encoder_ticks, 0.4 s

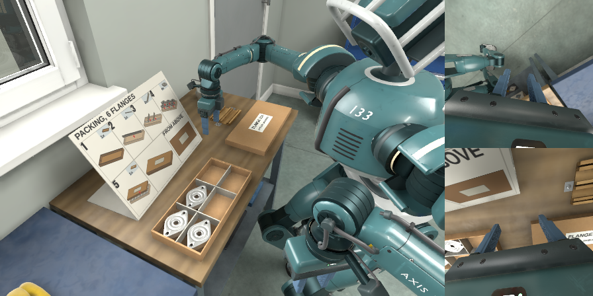R joints 70 77 -70 119 87 -92 76, 376 -344 96, 0 1 -100, -57 -82 -1, 80. L joints 90 79 -73 133 102 -102 -34, 310 298 180, 0 0 -100, 100 0 0, 36. Torso joints 255. Base. Camera 515 496 679, -16 -76 -63, -98 21 0
2847,2924,1251,3396,3035,1000,2910,80,3070,2942,1216,3561,3207,885,1656,36,255,0,0,2048

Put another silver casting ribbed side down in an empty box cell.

2816,3066,1267,3327,3067,1038,2675,80,3070,2941,1216,3561,3207,885,1657,36,255,0,0,2048
